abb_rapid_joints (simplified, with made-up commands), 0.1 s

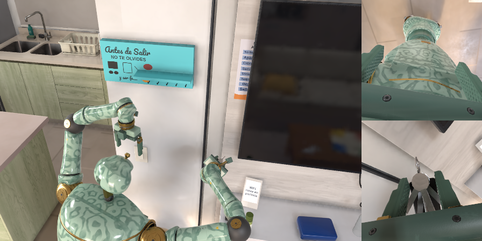R joints 135 62 -114 119 -141 56 83, 590 -254 355, 89 17 -41, -7 -86 -51, 39. L joints 159 17 -89 83 -89 146 -160, 280 55 522, 0 0 -100, 0 -100 0, 110. Torso joints 324. Camera -525 -694 1404, 71 43 -56, 52 -85 1
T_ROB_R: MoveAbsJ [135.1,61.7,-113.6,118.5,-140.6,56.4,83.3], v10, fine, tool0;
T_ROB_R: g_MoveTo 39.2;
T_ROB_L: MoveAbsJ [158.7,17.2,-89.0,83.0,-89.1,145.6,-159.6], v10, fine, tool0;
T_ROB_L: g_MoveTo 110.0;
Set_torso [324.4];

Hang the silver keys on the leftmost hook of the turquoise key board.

T_ROB_R: MoveAbsJ [136.2,61.3,-111.0,121.4,-141.6,50.8,85.7], v300, fine, tool0;
T_ROB_R: g_MoveTo 28.4;
T_ROB_L: MoveAbsJ [158.9,17.2,-89.1,82.8,-89.1,145.7,-159.8], v10, fine, tool0;
